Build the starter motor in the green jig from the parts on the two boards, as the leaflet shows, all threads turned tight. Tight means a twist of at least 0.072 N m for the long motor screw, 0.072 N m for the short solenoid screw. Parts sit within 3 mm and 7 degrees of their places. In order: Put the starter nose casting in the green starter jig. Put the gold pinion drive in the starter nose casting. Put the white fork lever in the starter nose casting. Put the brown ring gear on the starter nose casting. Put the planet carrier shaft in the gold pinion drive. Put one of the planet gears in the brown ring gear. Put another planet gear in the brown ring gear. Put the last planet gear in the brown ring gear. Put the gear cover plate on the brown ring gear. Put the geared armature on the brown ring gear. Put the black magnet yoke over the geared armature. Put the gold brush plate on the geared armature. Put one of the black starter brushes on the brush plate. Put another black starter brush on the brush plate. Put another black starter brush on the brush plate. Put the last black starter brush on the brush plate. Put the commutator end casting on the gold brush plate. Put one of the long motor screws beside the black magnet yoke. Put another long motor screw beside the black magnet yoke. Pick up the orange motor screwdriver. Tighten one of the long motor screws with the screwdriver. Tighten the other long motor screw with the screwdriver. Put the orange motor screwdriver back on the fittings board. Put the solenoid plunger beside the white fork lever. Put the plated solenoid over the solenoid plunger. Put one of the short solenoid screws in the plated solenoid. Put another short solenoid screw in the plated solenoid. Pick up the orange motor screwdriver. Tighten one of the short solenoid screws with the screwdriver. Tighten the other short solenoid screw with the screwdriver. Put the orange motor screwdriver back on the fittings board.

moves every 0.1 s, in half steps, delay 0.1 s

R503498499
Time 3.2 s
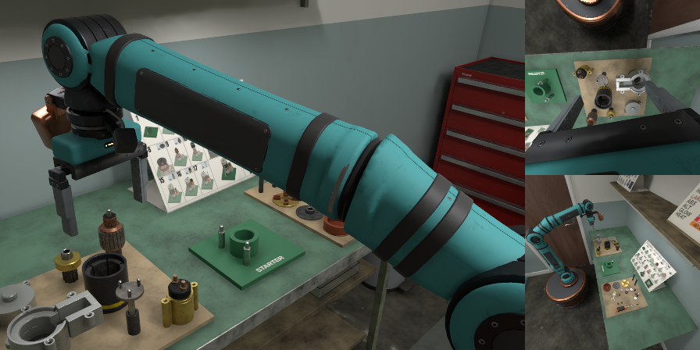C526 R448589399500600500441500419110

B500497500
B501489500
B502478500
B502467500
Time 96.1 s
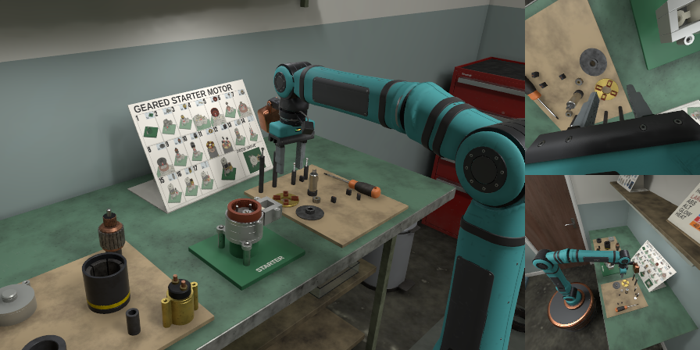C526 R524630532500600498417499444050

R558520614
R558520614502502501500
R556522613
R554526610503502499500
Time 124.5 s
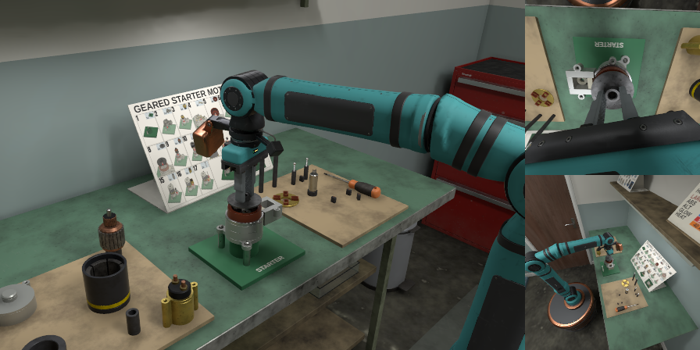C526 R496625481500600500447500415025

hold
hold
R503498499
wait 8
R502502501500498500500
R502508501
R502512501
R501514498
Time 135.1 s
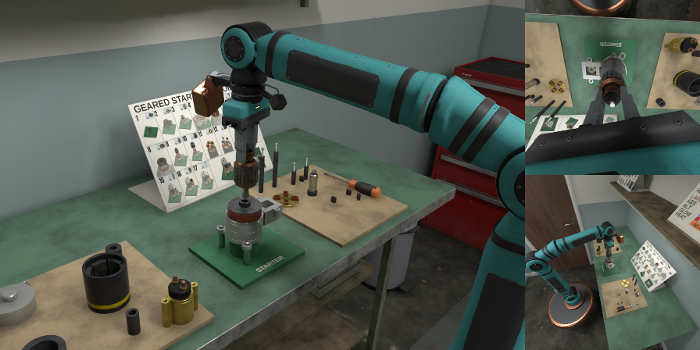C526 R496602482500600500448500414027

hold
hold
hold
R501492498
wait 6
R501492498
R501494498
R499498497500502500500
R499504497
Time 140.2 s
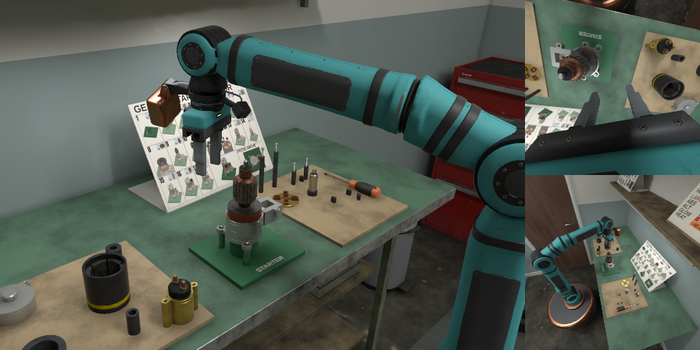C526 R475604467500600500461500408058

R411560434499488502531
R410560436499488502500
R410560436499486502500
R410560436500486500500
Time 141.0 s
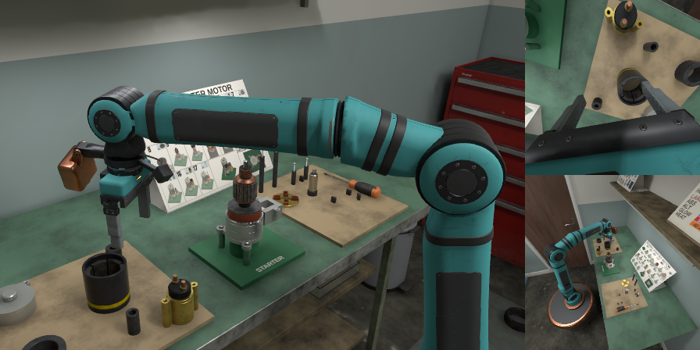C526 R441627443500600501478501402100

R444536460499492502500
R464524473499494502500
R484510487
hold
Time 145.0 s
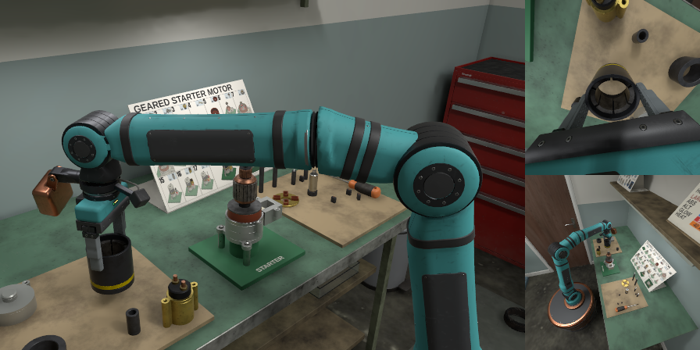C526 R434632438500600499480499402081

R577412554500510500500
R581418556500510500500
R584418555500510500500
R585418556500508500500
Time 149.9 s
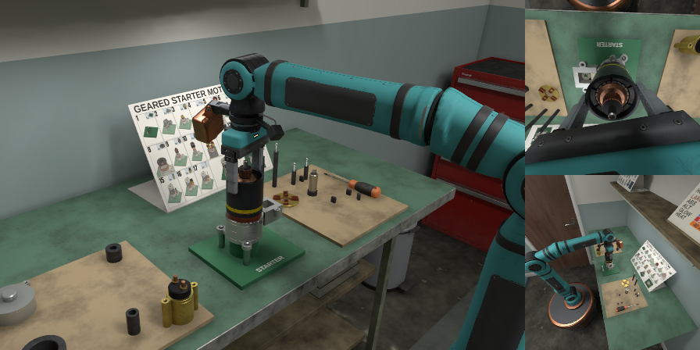C526 R496617481500600500447500415081

hold
hold
R501498498500500500515
hold
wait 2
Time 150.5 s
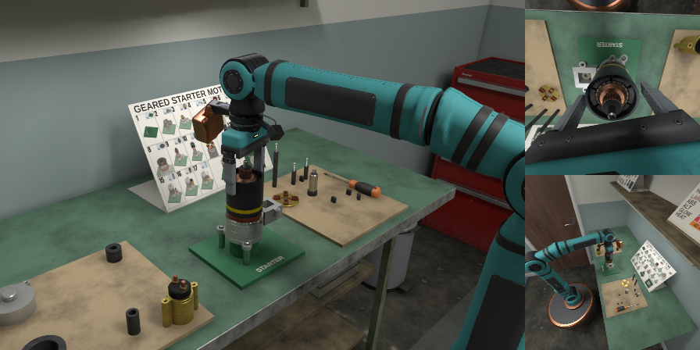C526 R495616481500600500447500415096

R503500499
hold
hold
hold
R501486498
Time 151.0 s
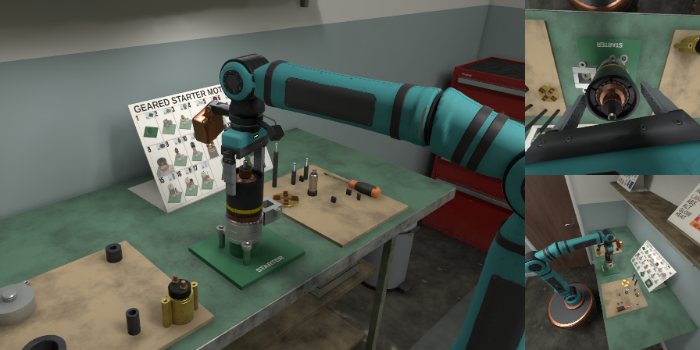C526 R496617481500600500447500415096

R501470498
R502442501
R504422505
R511422517500504500500
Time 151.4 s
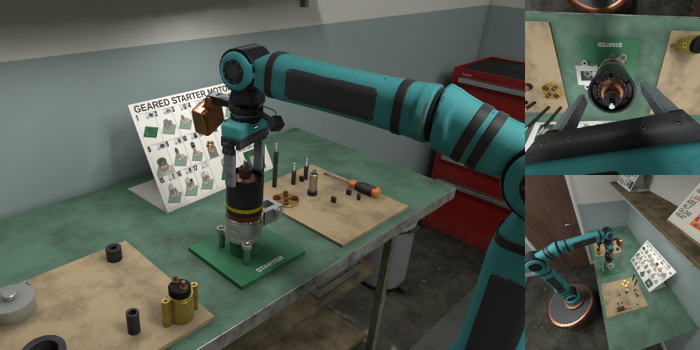C526 R495610481500600500447500415096

R516438529500514500500
R519464540502540501500
R520486546505566503500
R524508552506582501500
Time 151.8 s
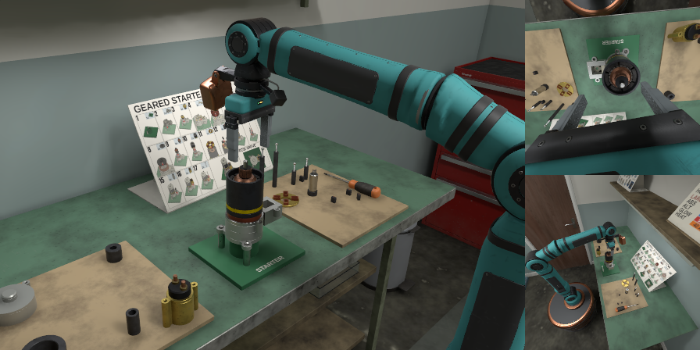C526 R498600487500600500434500424096

R527522558506588501489
R529532567506590501500
R532540570508590502500
R534544571508590502500
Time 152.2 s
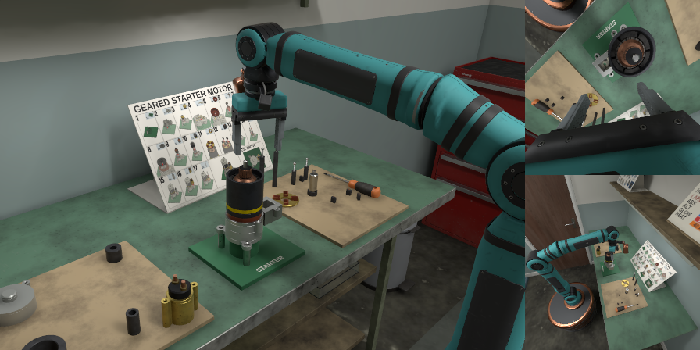C526 R503604498500600504404501472085

R534544574506590501500
R537548578507588499500
R540552584506584497500
R543556588505582496500
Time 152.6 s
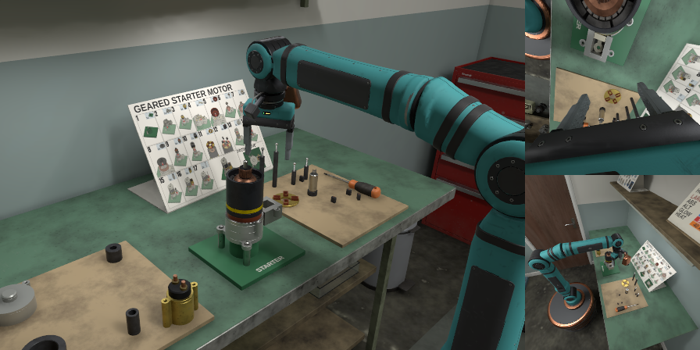C526 R509613513502600507405500530085

R544558593506580494500
R544564593506580494500
R543572588504582493500
R540582577504586493500
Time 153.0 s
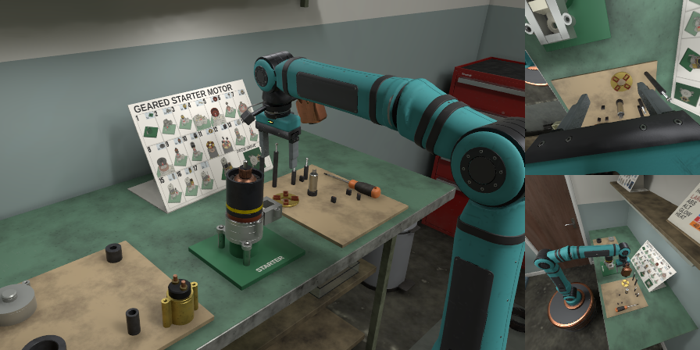C526 R517625530509599507433501574085

R531592563504586493500
R522596542504580493500
R514590524503572495500
R509570509503552495500
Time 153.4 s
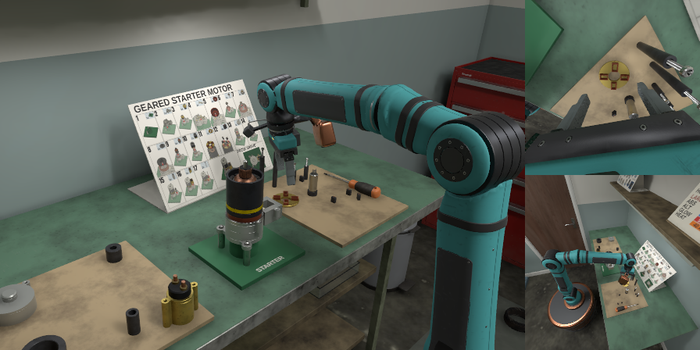C526 R522643541515599501481501598085

R503546502504534497500
R501522498501516498500
R501506498
hold
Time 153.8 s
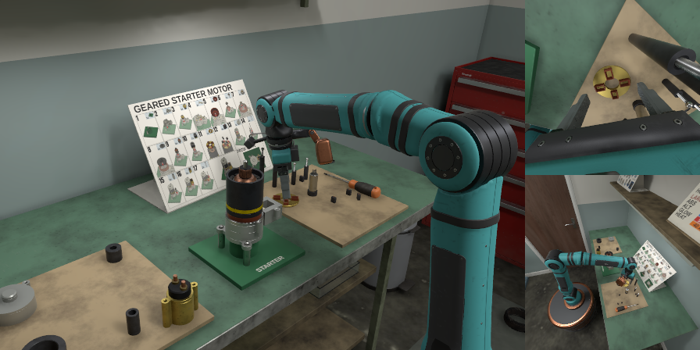C526 R523651542517599499503500600085

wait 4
R500496496
R498496495
hold
R499498497
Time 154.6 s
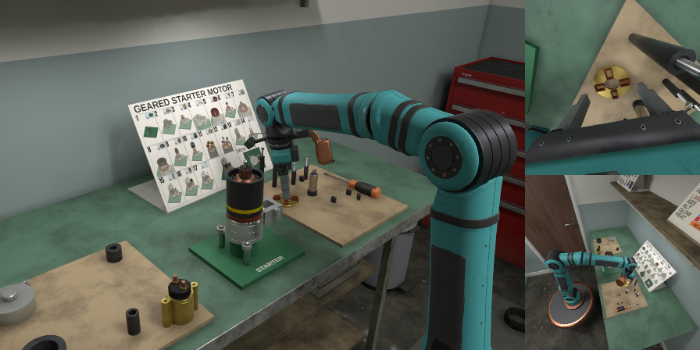C526 R523651542517599499502501600085

hold
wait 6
R501504498
R501512498
R503522499503500499500
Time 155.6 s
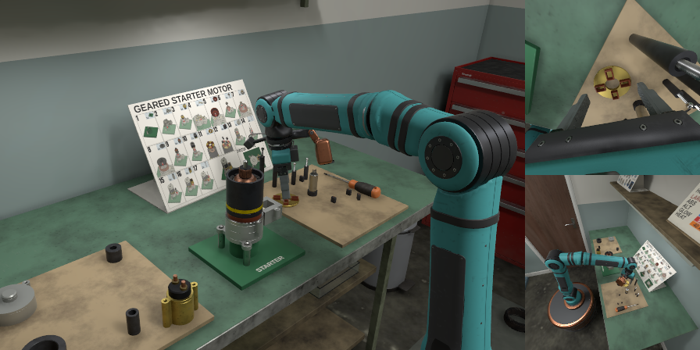C526 R523651542517599499502501600085

R503526499
R502524497
R499516497
R499508497
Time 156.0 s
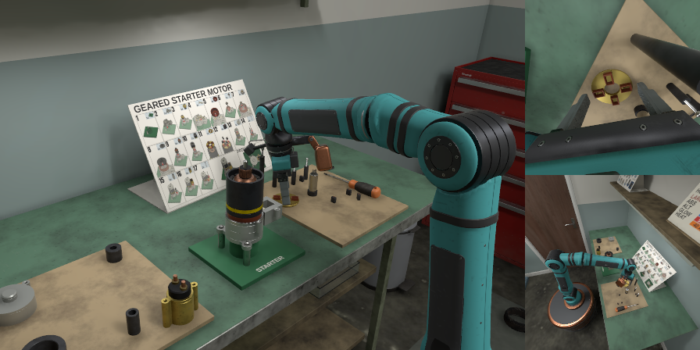C526 R523656542518598500502500600085

hold
hold
R501496498500502500472
hold
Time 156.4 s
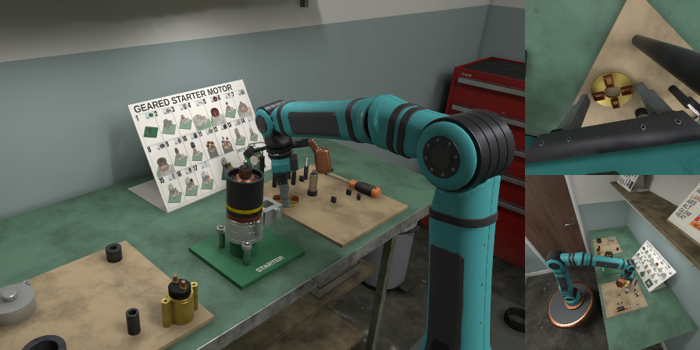C526 R523658542517598500502500600085

R501498498
hold
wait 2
R502486497500496500500
R500468496500492500500
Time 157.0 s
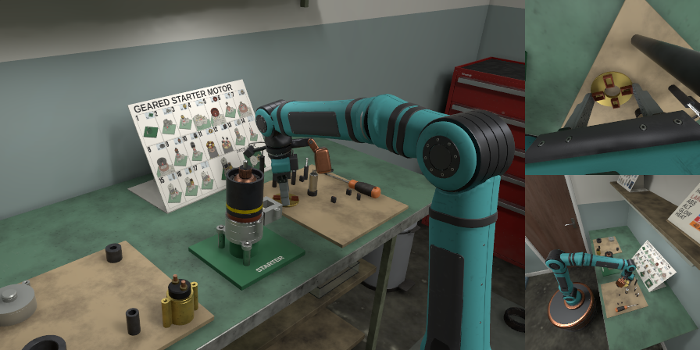C526 R523657542518598500503500600069

R496438486500482500500
R489416475500472500500
R481400455500458500500
R475400438502448501500
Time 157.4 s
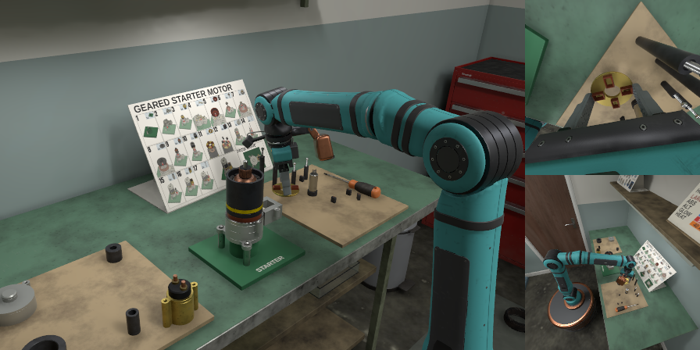C526 R522646540517598502489500599069

R469402424502446501500
R466410417500448500500
R462412415500450500500
R463414413500452500500
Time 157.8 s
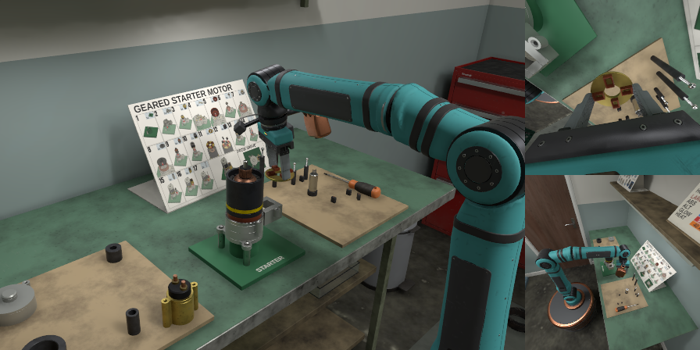C526 R516629526516598508456499590069

R463414411500452500500
R464414412500452500500
R462414412497450501500
R463414413497450501500
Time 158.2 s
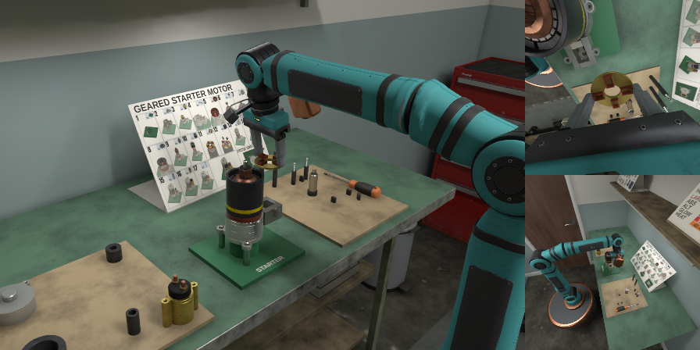C526 R509613510513598513430499572069

R462416412497450501500
R463418411500448500500
R462426412499444502500
R464440416499440502500
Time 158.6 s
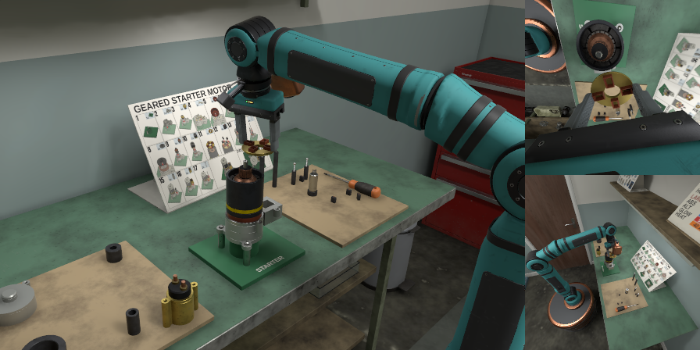C526 R502598494508598517410500544069

R470472431499442502500
R479504447500450500500
R487526470500464500500
R493530487499476502500
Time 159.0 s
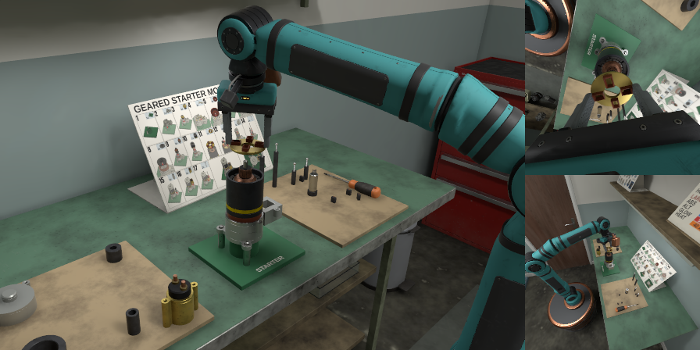C526 R496594481502598518401500510069

R499520497499488502500
hold
hold
R501496498
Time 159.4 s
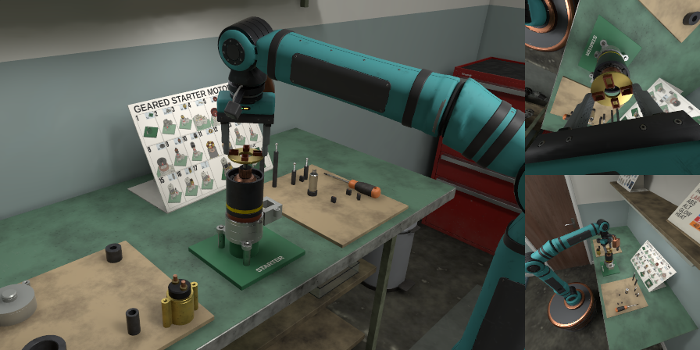C526 R496598481500598518400500503069

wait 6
R502504501
R503512502
R503522502
R503528499
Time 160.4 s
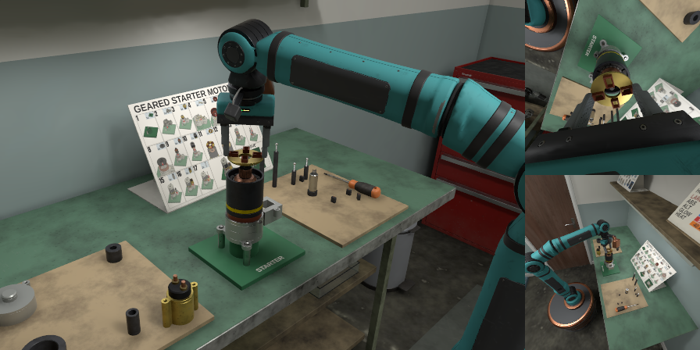C526 R496599481500598518400500503069

R501528498
R501524498
R503524499
R503524499
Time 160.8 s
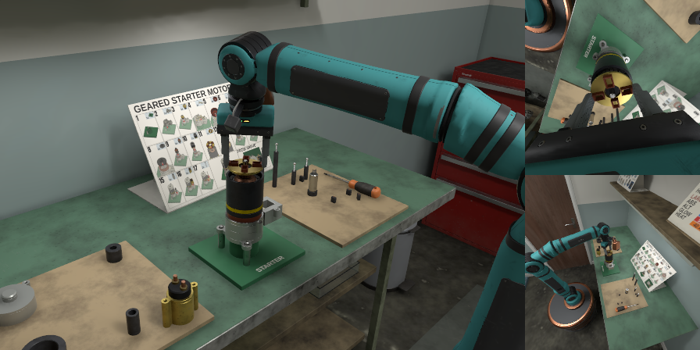C526 R496605481500598518400500503069

R503522499
R501516498
hold
R501500498498500499500
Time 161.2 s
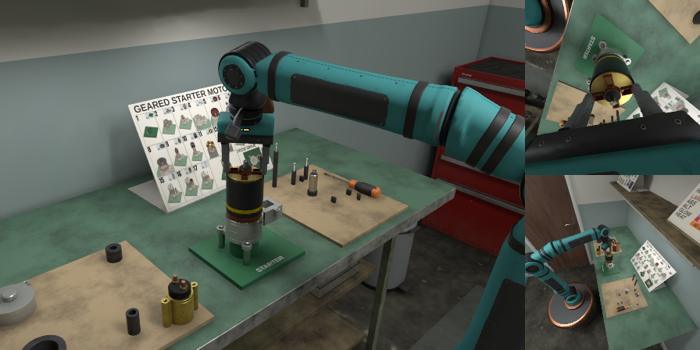C526 R496609481500598518400500503069

hold
hold
R501500498500500500512
hold
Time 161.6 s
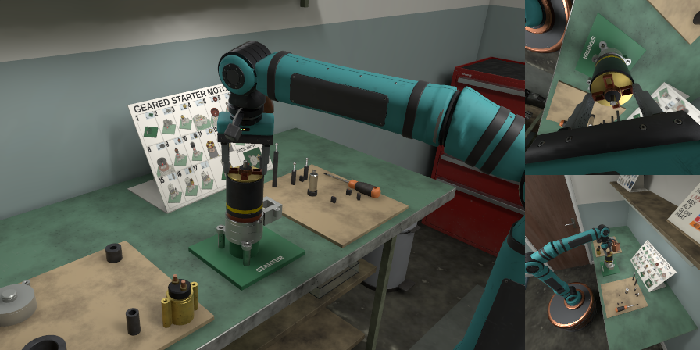C526 R496609481501598518400500503070

hold
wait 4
R502498501
R503498502
hold
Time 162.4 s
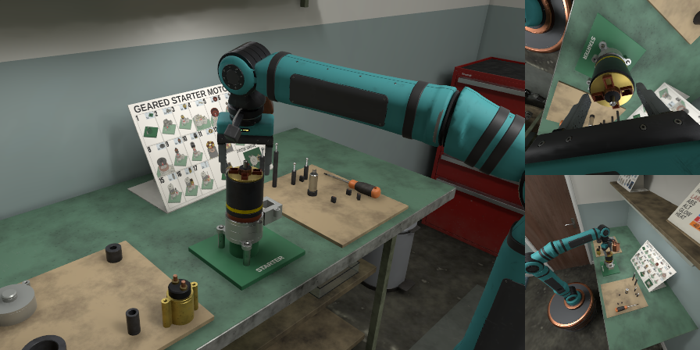C526 R496609481501598518400500503081

hold
hold
R501486498
R503470499
R509448505
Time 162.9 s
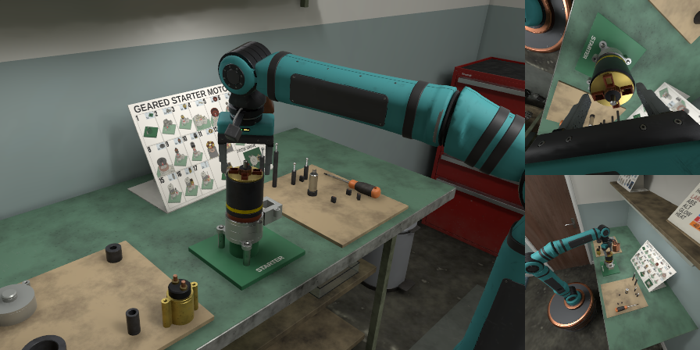C526 R496609481501598517400500503081

R518436512
R539446528497500501500
R557472545496500500500
R576506560496500500500
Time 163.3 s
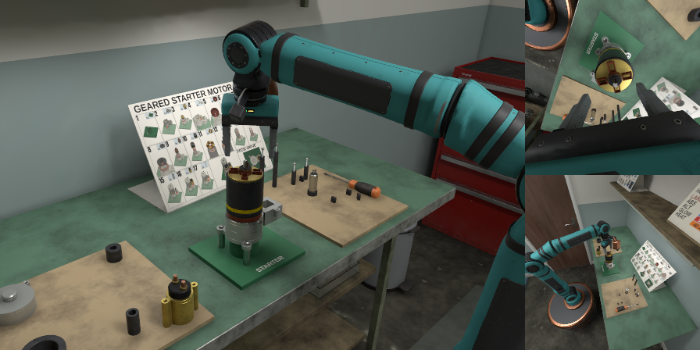C526 R499599484500599517400500503081

R584532567496500500469
R588550569496500500500
R588556569496500500500
R585560570496500500500
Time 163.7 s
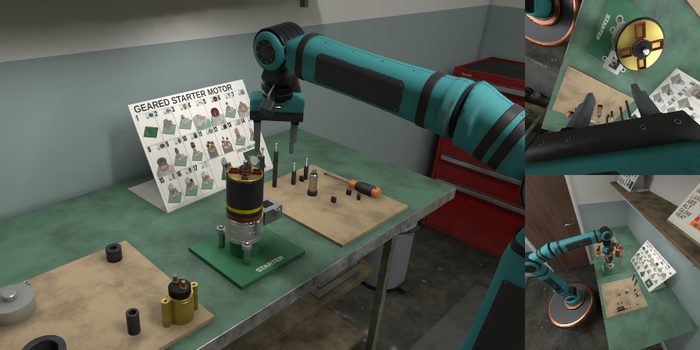C526 R513603496500599513400500503054

R586560568
R586560568498500499500
R586560568498500499500
R586560568497500498500
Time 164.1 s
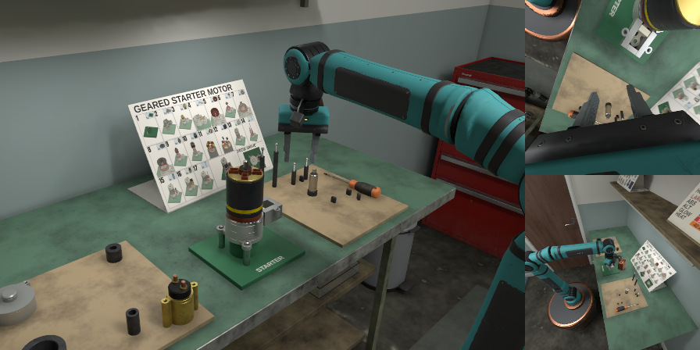C526 R529614509500599510400499502050

R585560570497500498500
R586560568496498500500
R586560568496496500500
R586560568496496500500
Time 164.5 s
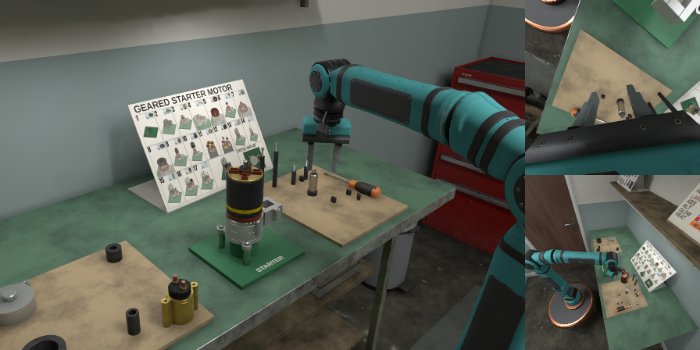C526 R544626522500600507400500502050

R584560567497496498500
R584560567497498498500
R584560567495498497500
R579556564496498500500
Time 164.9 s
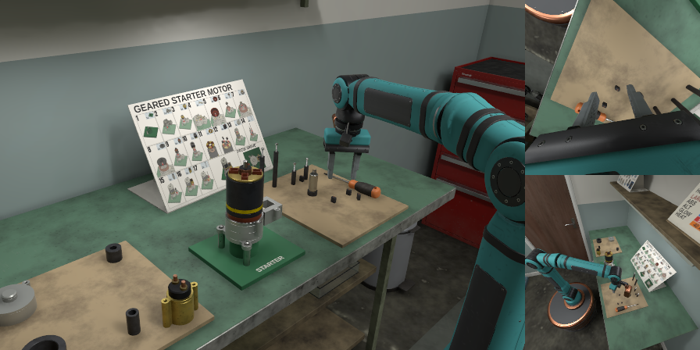C526 R560637535499600503400499500050

R571550558497498498500
R555536542498498499500
R536522527
R517510511
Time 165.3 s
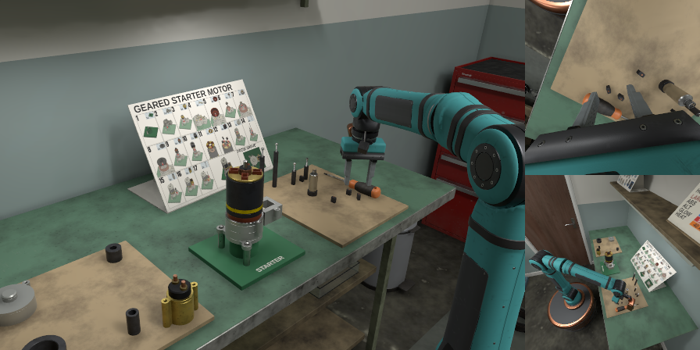C526 R573647546500600500400500498050

hold
hold
R501498498
hold
hold
